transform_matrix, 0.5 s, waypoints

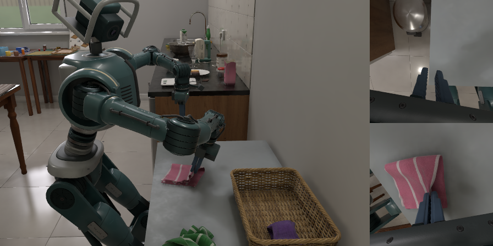R 362 -84 806, -31 10 -95, 91 -27 -32, 2. L 321 258 891, 0 0 -100, -18 -98 0, 16. Base. Camera 318 -1151 1395, 1 93 -36, 100 -1 -1
right matrix: 0.285 0.908 -0.306 0.362 0.958 -0.268 0.098 -0.084 0.007 -0.321 -0.947 0.806; gripper: 0.002
left matrix: 0.983 -0.181 0.000 0.321 -0.181 -0.983 -0.002 0.258 0.000 0.002 -1.000 0.891; gripper: 0.016
base: 0.000 0.000 0.000

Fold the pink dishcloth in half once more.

right matrix: 0.286 0.876 -0.388 0.372 0.958 -0.256 0.127 -0.087 0.012 -0.408 -0.913 0.783; gripper: 0.014
left matrix: 0.984 -0.181 -0.001 0.320 -0.181 -0.984 -0.002 0.258 0.000 0.002 -1.000 0.891
